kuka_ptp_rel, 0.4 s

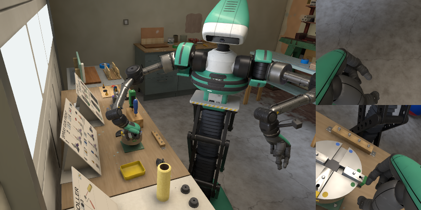R joints 51 62 -66 76 -78 99 63, 360 -382 110, -10 -14 -99, -65 76 -4, 13, tips 15 27 124, 15 67 125, 6 44 74, -10 40 66, -22 39 60. L joints 95 53 -105 101 76 -105 -159, 461 327 243, 44 17 -88, 77 -57 28, 13, tips 15 -27 124, 15 -66 125, 7 -44 74, -10 -40 66, -22 -39 60. Torso joints 416. Base. Camera 1266 99 832, -84 -31 -45, -36 93 3

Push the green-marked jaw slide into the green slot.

R: PTP_REL {A1 -0.90, A2 1.91, A3 0.10, A4 1.23, A5 0.42, A6 -0.43, A7 -0.79}
L: GRIP(12.9)
